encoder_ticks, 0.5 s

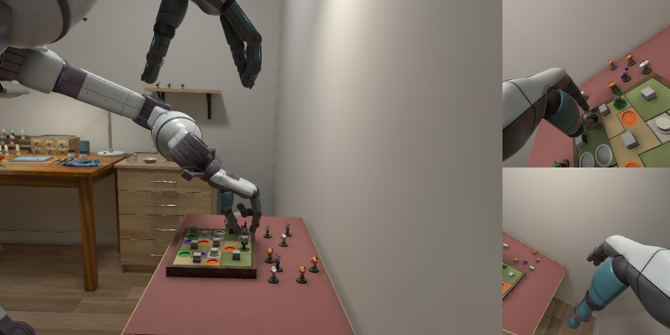R joints 83 43 -27 123 54 -114 45, 653 -234 1214, 0 0 -100, 100 0 0, 119, tips 21 -14 152, 30 130 154, 6 130 155. L joints 86 48 -87 113 19 -69 79, 727 144 837, 17 4 -98, -99 0 -17, 8, tips 21 -37 153, 23 -78 155, 9 -55 91. Torso joints 473. Base. Camera 726 -764 1181, 1 98 -19, 100 -1 3
2991,2540,1743,3448,2661,748,2565,119,21,-14,152,30,130,154,6,130,155,3028,2591,1059,3332,2265,1267,2946,8,21,-37,153,23,-78,155,9,-55,91,473,0,0,2048

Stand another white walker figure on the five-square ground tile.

2991,2540,1743,3448,2661,748,2565,119,21,-14,152,30,130,154,6,130,155,3032,2593,1063,3338,2273,1262,2942,9,21,-37,154,23,-77,155,9,-55,93,473,0,0,2048
